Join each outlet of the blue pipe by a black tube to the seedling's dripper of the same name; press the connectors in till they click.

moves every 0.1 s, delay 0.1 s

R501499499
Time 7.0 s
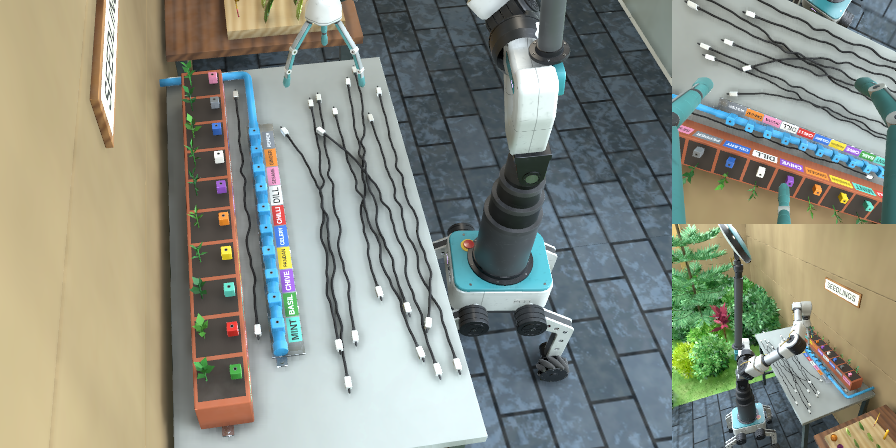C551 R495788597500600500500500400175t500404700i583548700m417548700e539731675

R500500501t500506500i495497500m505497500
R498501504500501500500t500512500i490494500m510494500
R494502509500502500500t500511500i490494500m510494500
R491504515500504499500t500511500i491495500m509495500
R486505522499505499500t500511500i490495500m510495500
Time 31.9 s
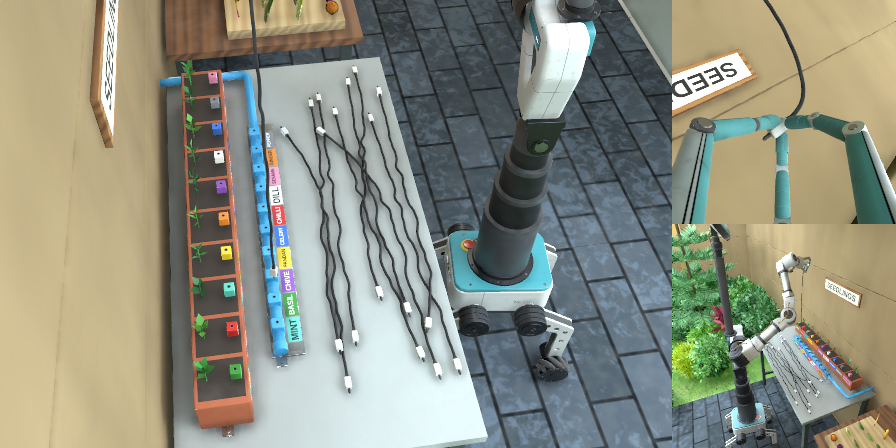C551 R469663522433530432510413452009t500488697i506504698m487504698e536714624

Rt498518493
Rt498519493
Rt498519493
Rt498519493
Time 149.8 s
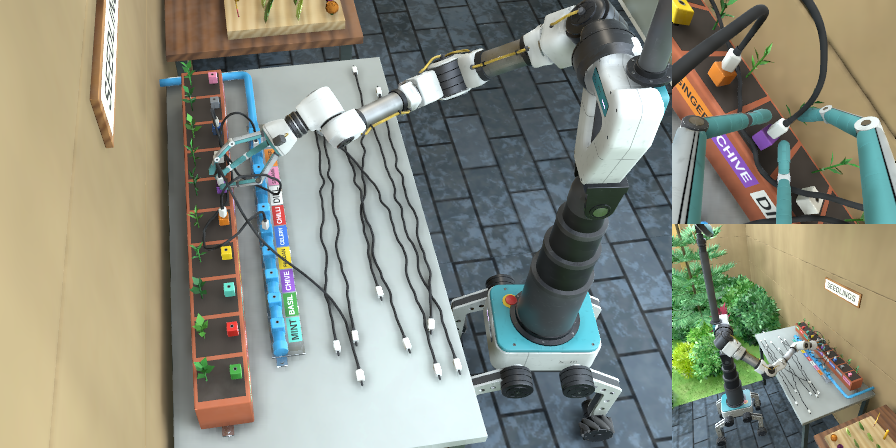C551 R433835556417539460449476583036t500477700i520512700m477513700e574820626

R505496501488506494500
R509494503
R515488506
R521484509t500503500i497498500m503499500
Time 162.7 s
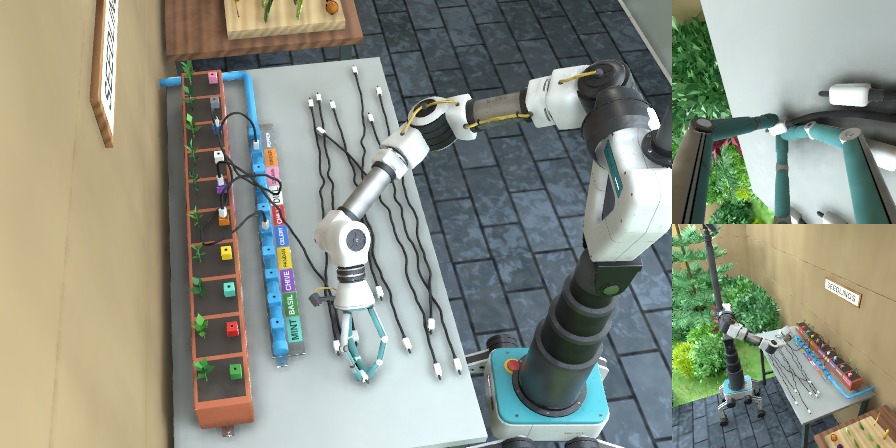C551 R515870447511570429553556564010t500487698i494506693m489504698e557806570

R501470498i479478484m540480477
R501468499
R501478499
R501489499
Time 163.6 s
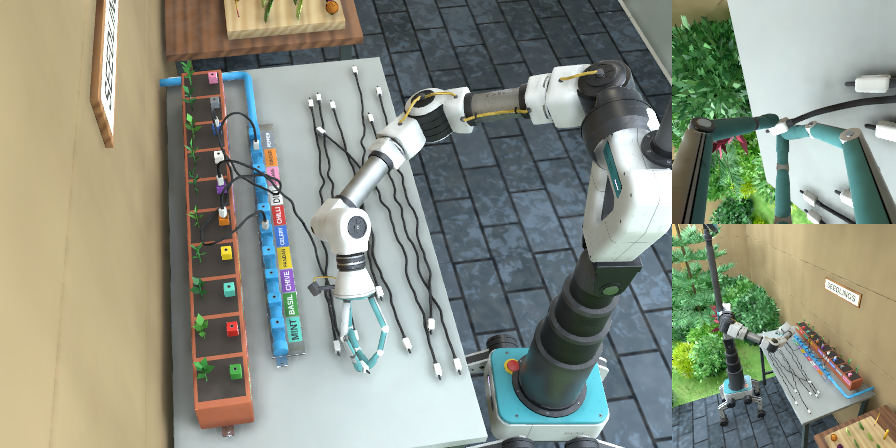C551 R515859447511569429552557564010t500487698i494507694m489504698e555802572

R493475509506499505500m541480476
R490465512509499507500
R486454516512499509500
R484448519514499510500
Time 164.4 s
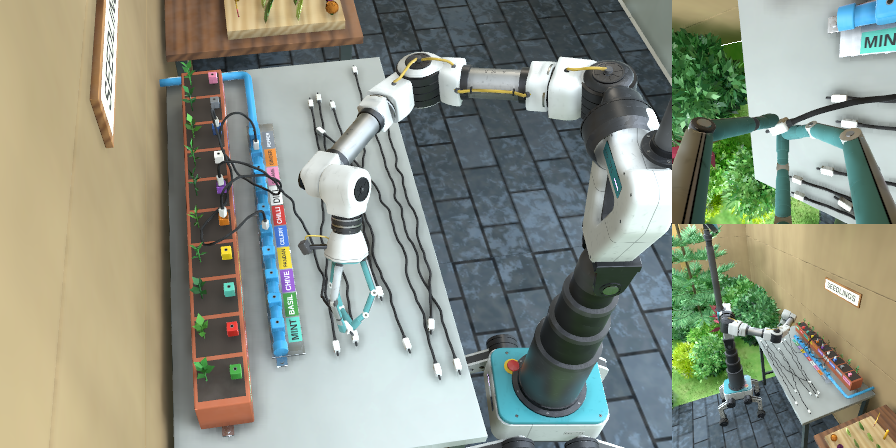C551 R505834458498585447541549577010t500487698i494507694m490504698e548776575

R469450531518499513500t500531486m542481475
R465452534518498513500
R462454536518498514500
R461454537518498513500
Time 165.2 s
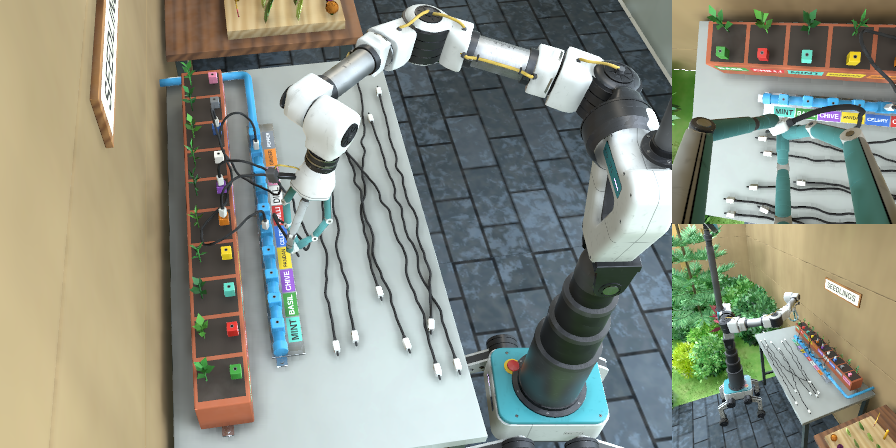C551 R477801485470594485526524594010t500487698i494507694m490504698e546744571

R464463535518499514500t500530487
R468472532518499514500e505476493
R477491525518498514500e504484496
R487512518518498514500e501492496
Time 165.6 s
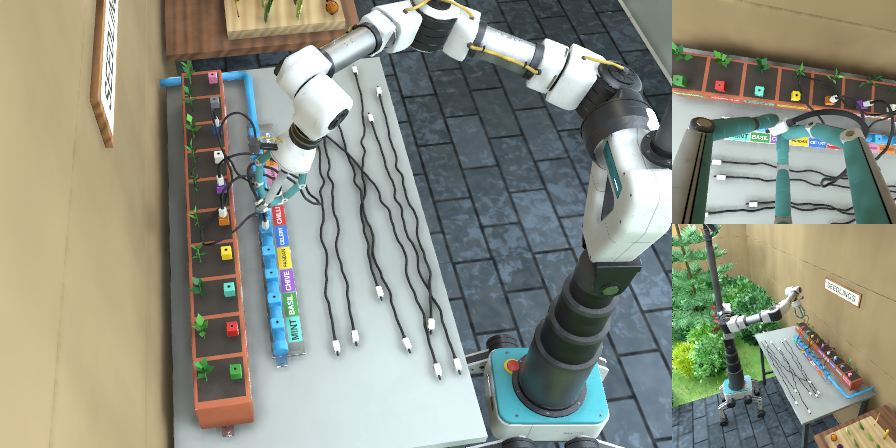C551 R463788499455589504522507597010t500487698i494507694m490504698e548733568

R499537509518499514500
R507556503518499513500m543482474
R512568499517499513500
R514572498517498513500
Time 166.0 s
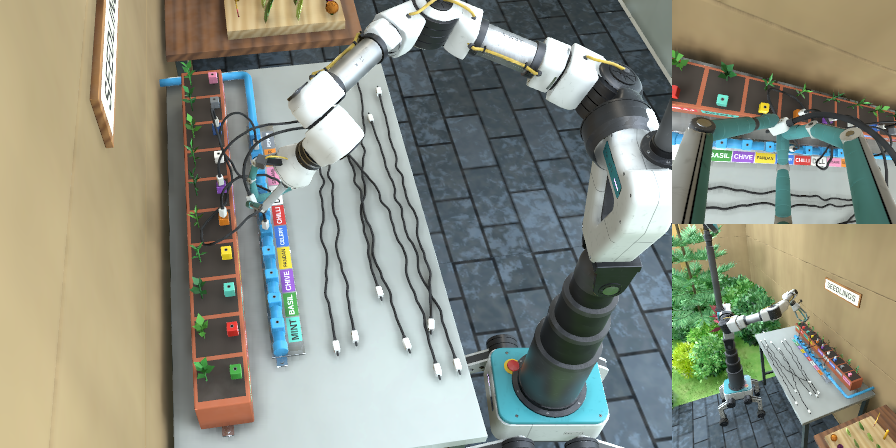C551 R459797506441578521521489597010t500487698i494507694m490504698e548732567

R515571498516498513500i478477483m539479477
R514567498515499512500
R511561498514499510500
R509554498512499509500
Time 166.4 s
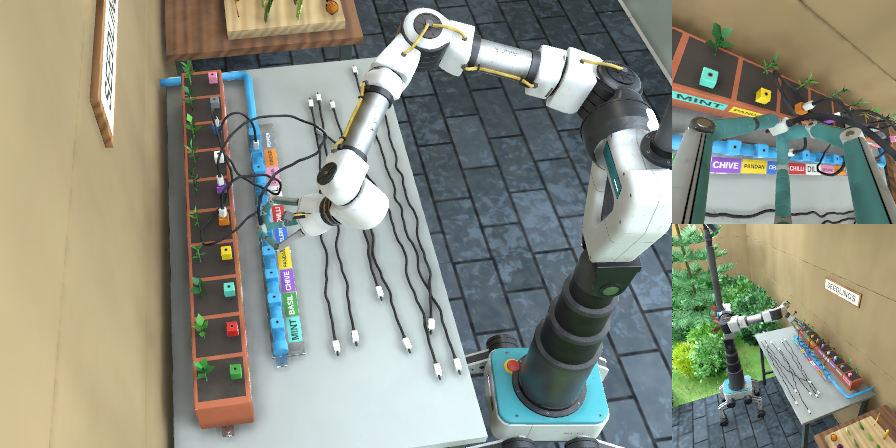C551 R462818506430564532521476595010t500487698i494507694m490504698e544741559

R506547499510499508500
R504540499508499507500t500530488
R502533499507500505500
R502528499506500504500
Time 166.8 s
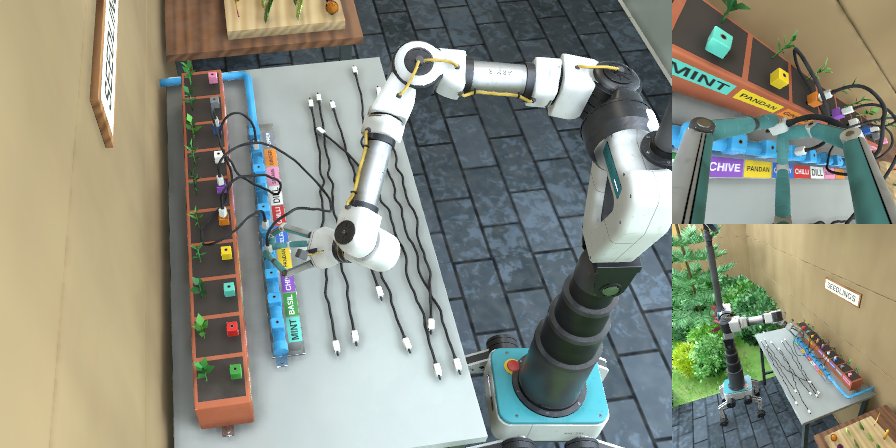C551 R464838506423549540524464590010t500487698i494507693m490504698e541752549

R502520498505500503500
R502514499
R501507499
hold
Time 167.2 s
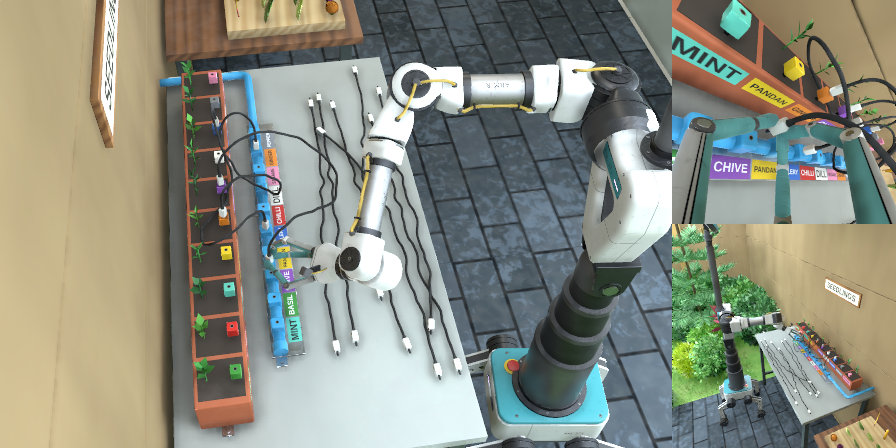C551 R465846506421543543525460588010t500486698i494507693m490504698e541758543

hold
Rm540480476
hold
hold
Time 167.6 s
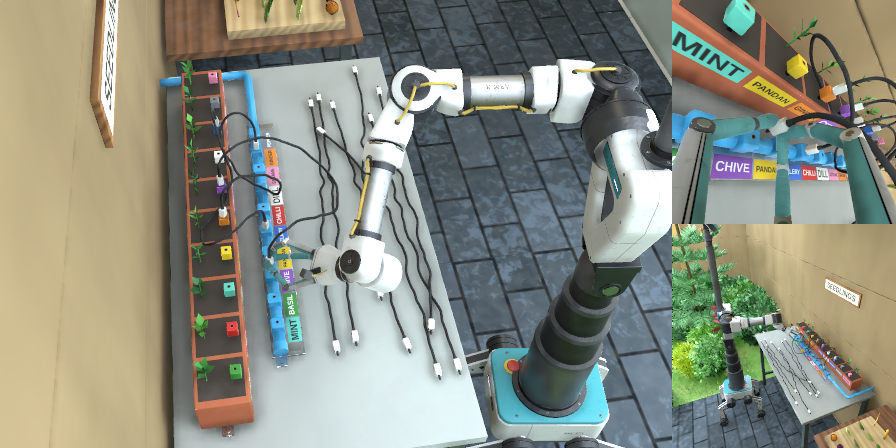C551 R465847506421543543525459588010t500486698i494507693m490504698e541759543

hold
R501498499
hold
hold
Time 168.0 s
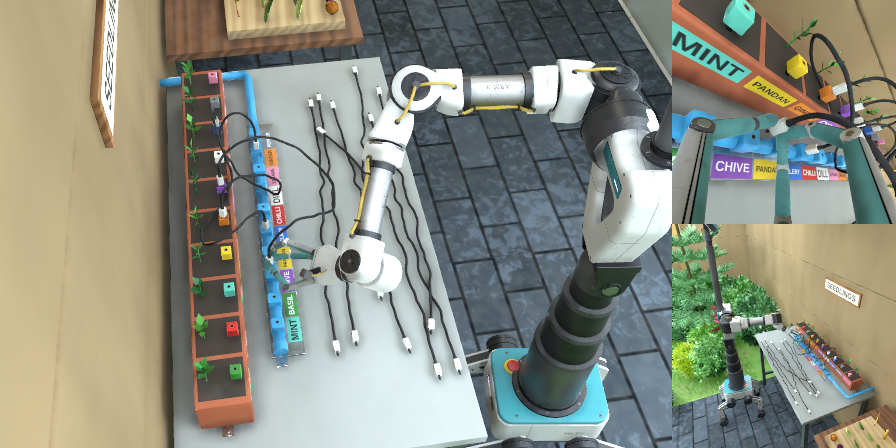C551 R465847506421543543525460588010t500486698i494507693m490504698e541759543

hold
hold
hold
hold
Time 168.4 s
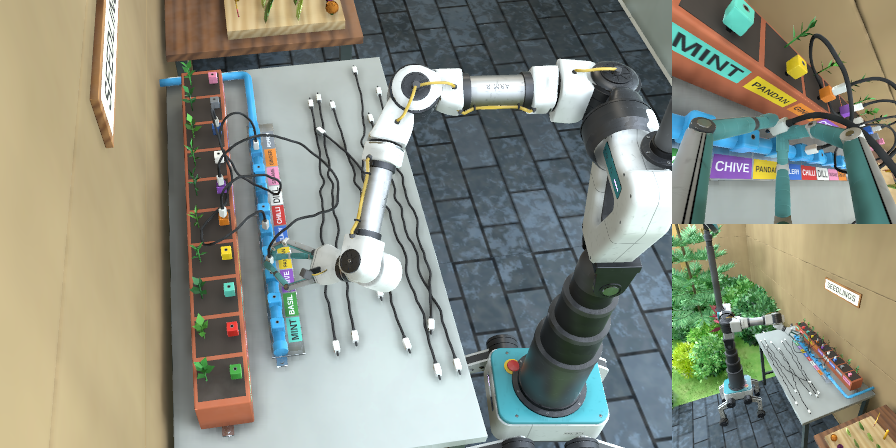C551 R465847506421543543525460588010t500486698i494507693m490504698e541759543

Rt500529488m541480475
hold
hold
hold
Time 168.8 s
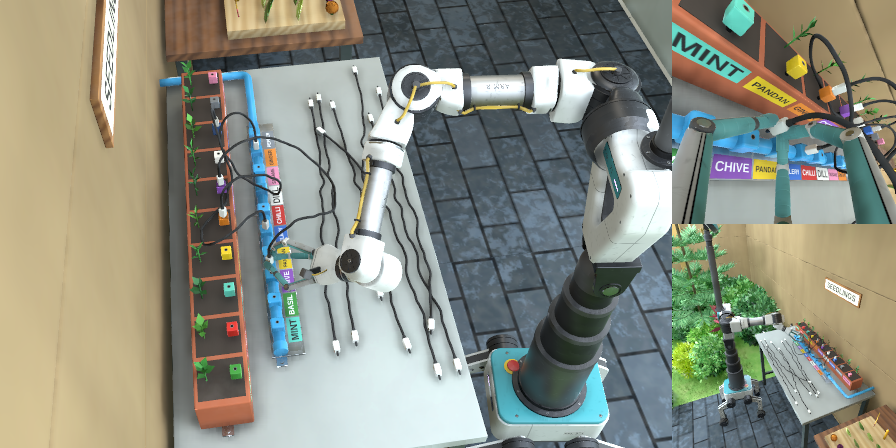C551 R465847506421543543525460588010t500486698i494507693m490504698e541759543

hold
hold
hold
hold
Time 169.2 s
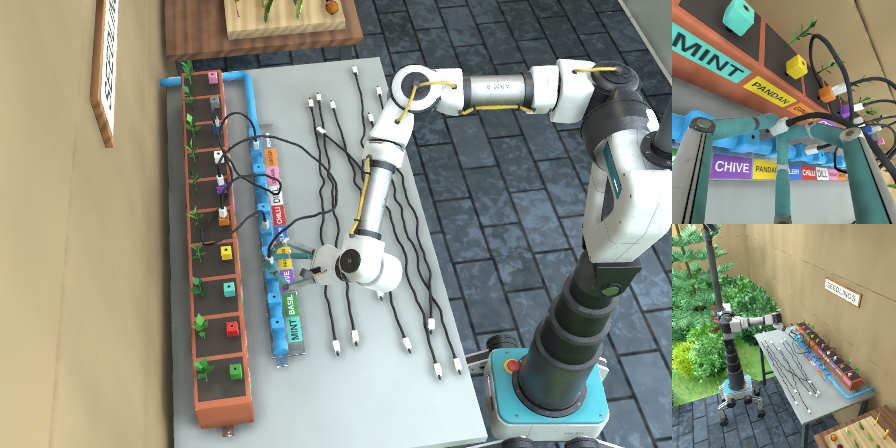C551 R465847506421543543525460588010t500486698i494507693m490504698e541759543

R501506500
R501513500
R502516500
R501513499
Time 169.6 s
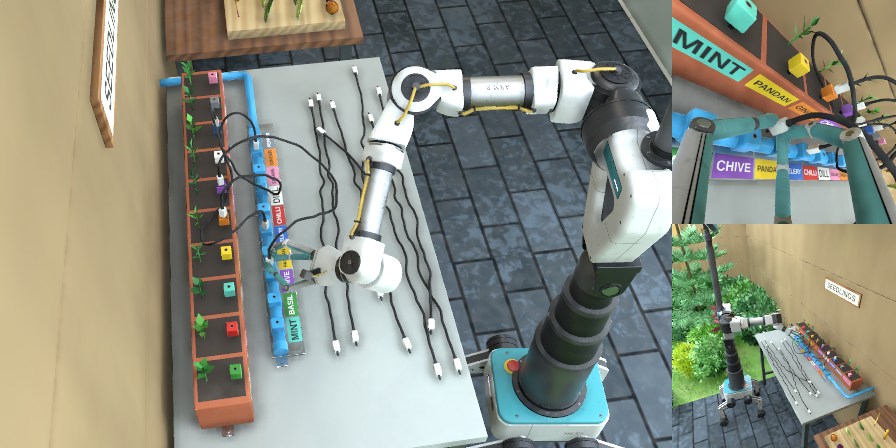C551 R465848507421543543525460588010t500486698i494507693m490504698e541760543

R502510498
R501507498
R501506499t500529489m542480475
R501506500
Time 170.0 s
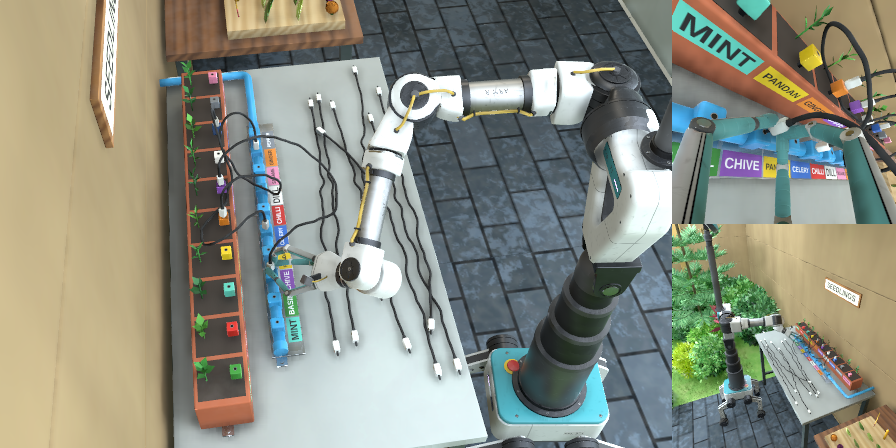C551 R465853507421543543525459588010t500486698i494507693m490504698e541763542

R501507500
R501508499
Rt500531487m539479478
R501506500
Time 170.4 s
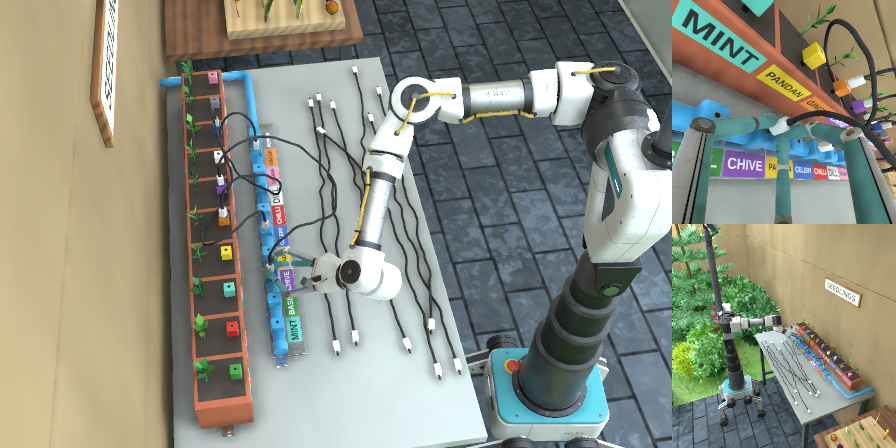C551 R465854506420543543526460588009t500486698i495507694m490504698e541765541

Rt500529488m540479476
hold
hold
Rt500531487m538479477
R501505500501500501500t500543478i464469470m552471463
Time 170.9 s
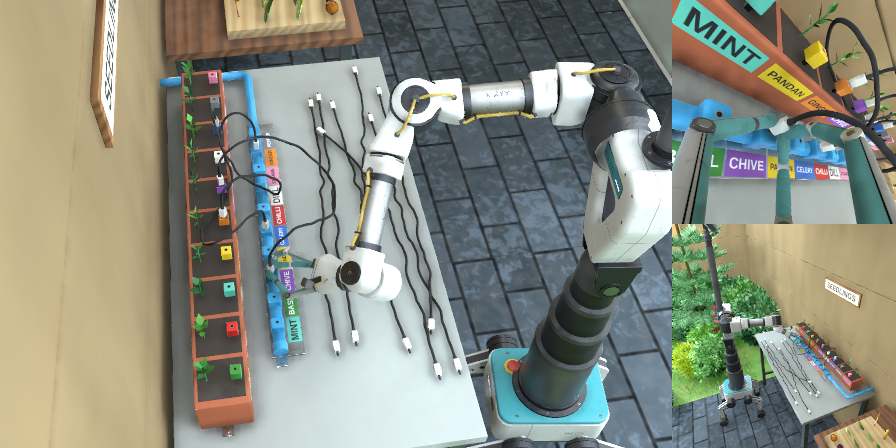C551 R465855506420543543526460588009t500487698i495507694m490505698e541765541

R502508500501500503500t500545477i461468466m556469456
R502510499501500504500i461467465
R502512500
R502513500m557468455
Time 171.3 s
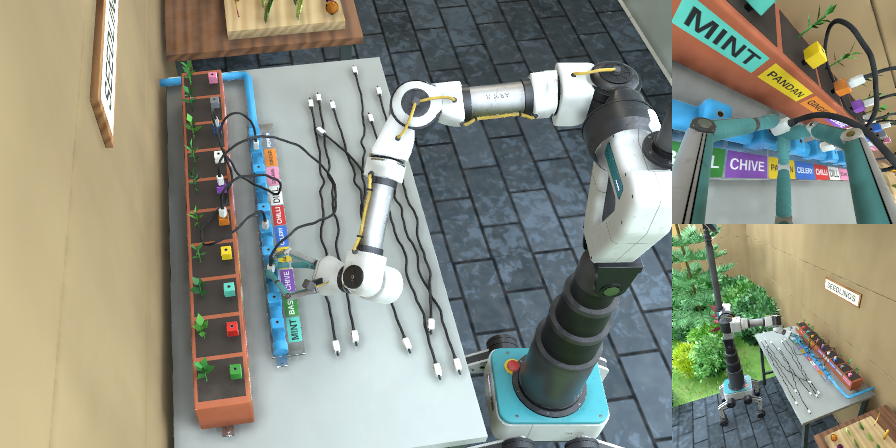C551 R465855506419540543527460588009t500488697i494508693m490505697e541767540

R501514500t500547473m555468458
R501516501
R501514500
R502514501
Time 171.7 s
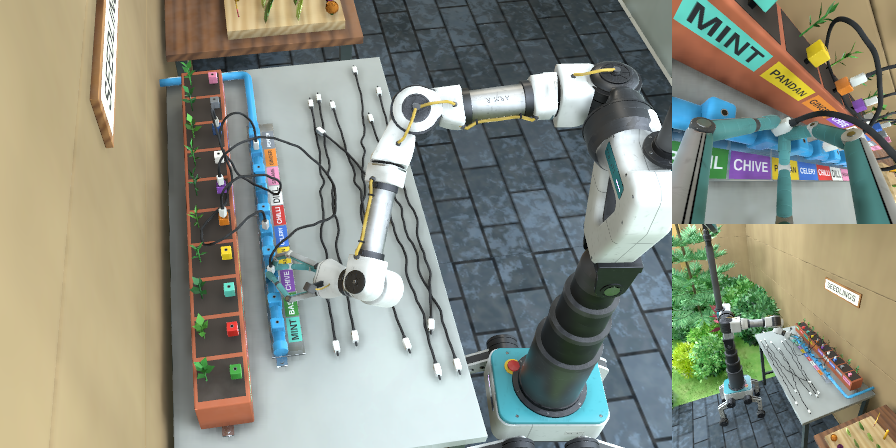C551 R465857506418538543528460587009t500489697i494509693m490506697e541768539

R502514501
hold
hold
R501506501t500540479i465467470m551469464
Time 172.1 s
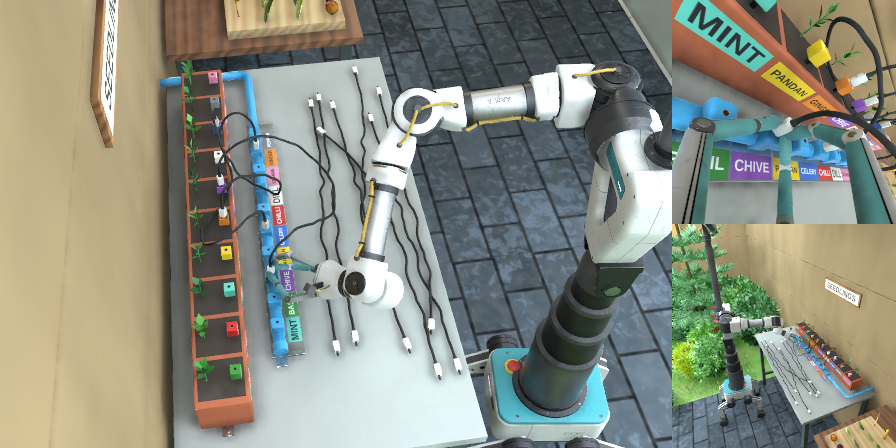C551 R465857506418538544528460587009t500490696i495510693m491507697e541769538

R500499500t500537482i469469474m547471468
R500496500t500535483i471470477m545472471
R500495500t500534484i473472478m544474472
Rt500533485i475473480m543475474
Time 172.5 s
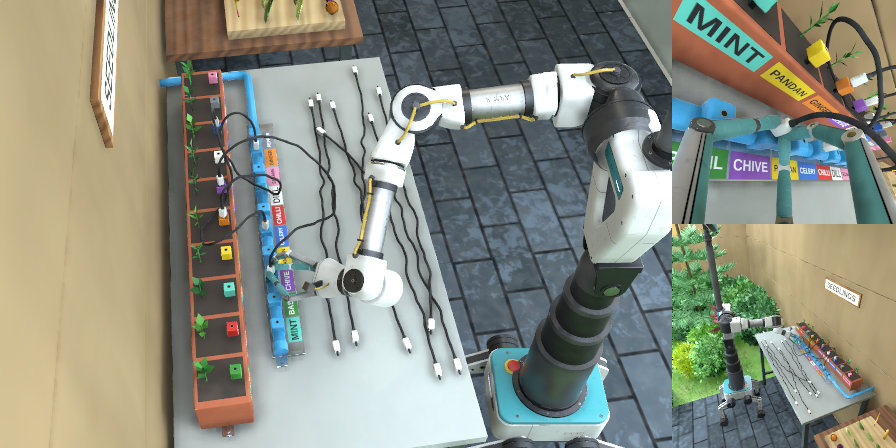C551 R464857506419539543527460587010t500489696i494509693m490506698e541768539

Rt500532485i476474481m542477475
Ri477475482
Rt500532486i478475483m541478476
hold
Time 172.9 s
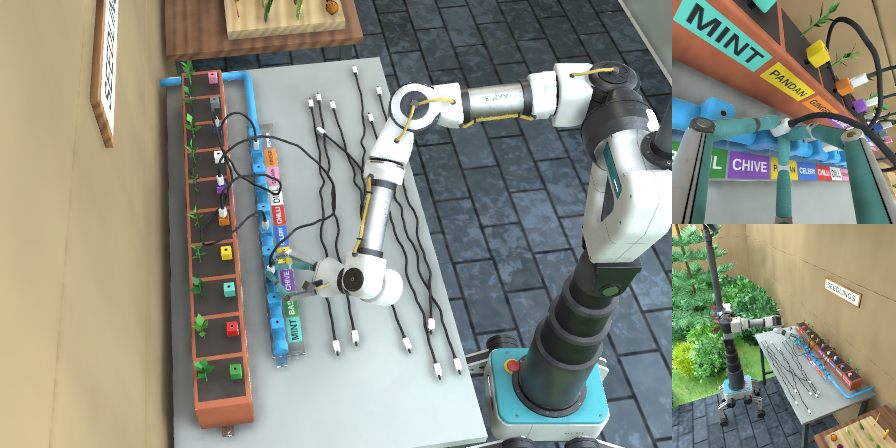C551 R465857506419540543527460588010t500489697i494509693m489506698e541767539

Rt500524490i482483488m532483484
R500497499t500508497i494493497m511494496
Rt500499500i501500500m500500501
Rt500499500i501500500m500501500
Rt500499499i502500500m500501499
Rt500499500i503500500m500501499
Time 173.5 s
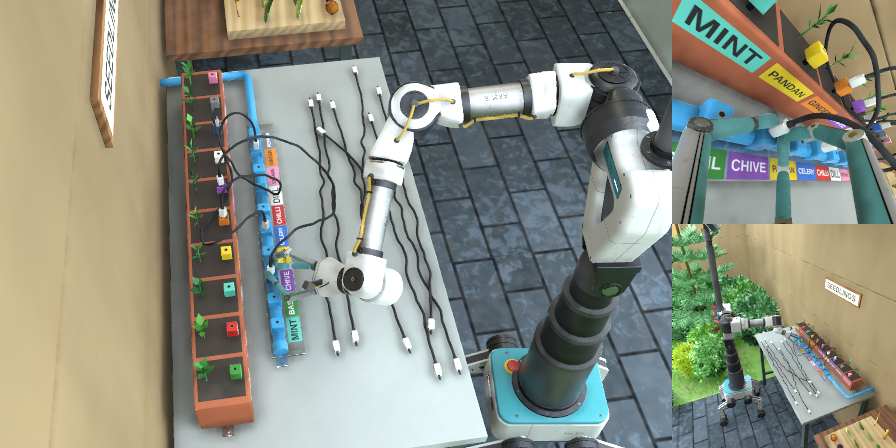C551 R464856506419539543527460588015t500486697i494510693m486507699e541767539

Rt500494501i509502502m497503500
Rt500491501i518505504m495504500
Rt500493502i522506506m495503501
Ri522504505
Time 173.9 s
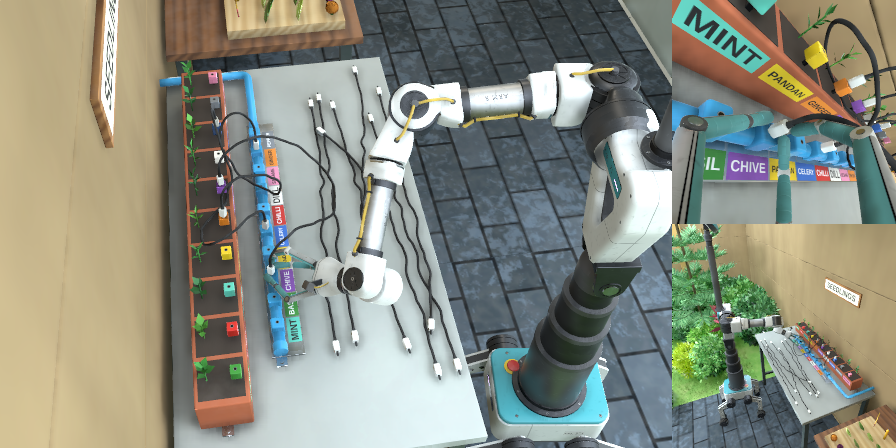C551 R464856506419539543527460588027t500478698i507515696m482510699e541767539

R501499499499500500500t500500501i519497503
R502499500494503503500i515495501m499501500
R502498500487506507500i509495501m498501500
R502498500483509510500
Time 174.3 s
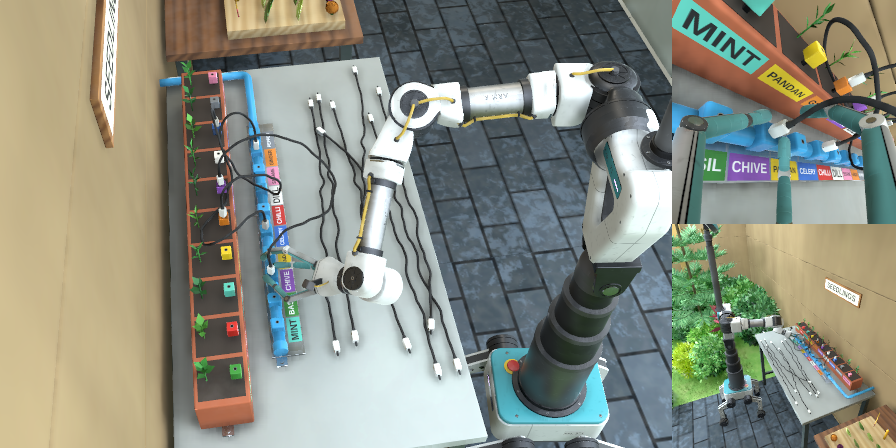C551 R464856506419540543529464589038t500477699i528512700m481512699e541767540

R503498499482509510500i500499500
R505497498488506507500i497499500m497499501
R509494495494503503500t500502500i496501499m499497500
R515489491t500503500i492501499m501496500
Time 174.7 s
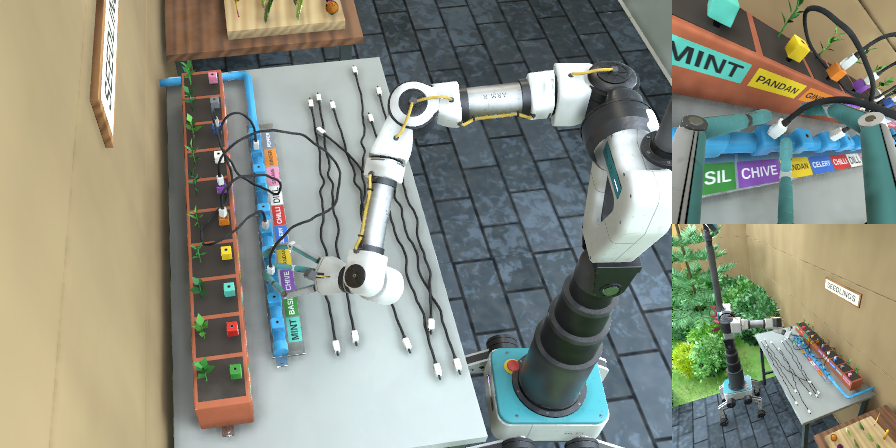C551 R465855506419539543540484590039t500477699i528511700m481514700e541769542

R522483486499500499500i492500499
R527475485498500496500
R531469483496500493500i499500500
R533461482494500488500t500507498i491495497m509495497
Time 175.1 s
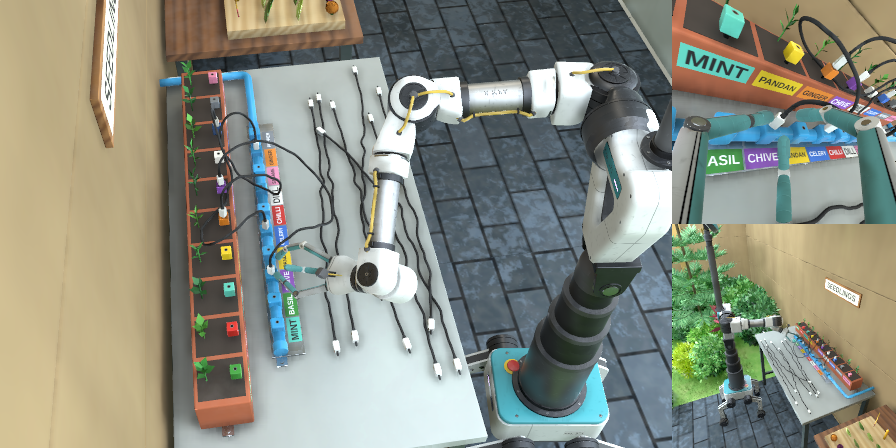C551 R473849502420543542540486590030t500480699i520511699m482510699e541766542

R534454482492500485500t500501500i498499500m501500500
R532446483491500483500t500504499i494497499m505497499
R529439484491500482500t500496502i502502502m496503502
R524434487491500481500t500497501i502501501
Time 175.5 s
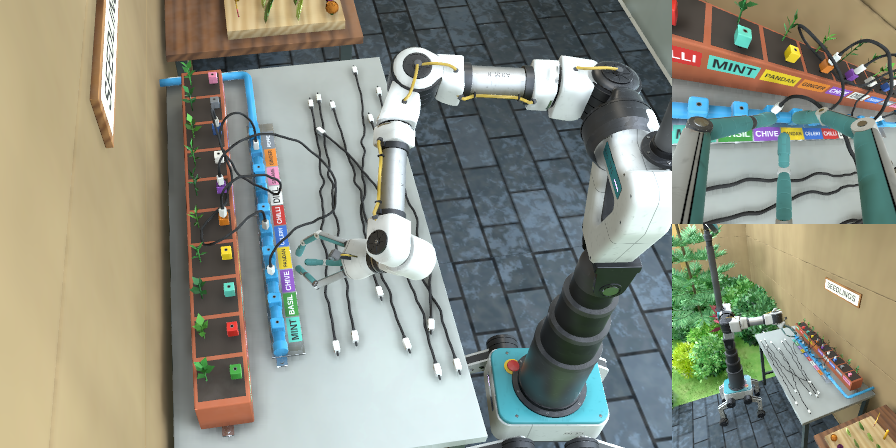C551 R485834496429560537537488592019t500484698i514508698m487507698e541754549

R519433489491500482500
R514444492492501486500
R509460494495501490500m499500500
R506478496
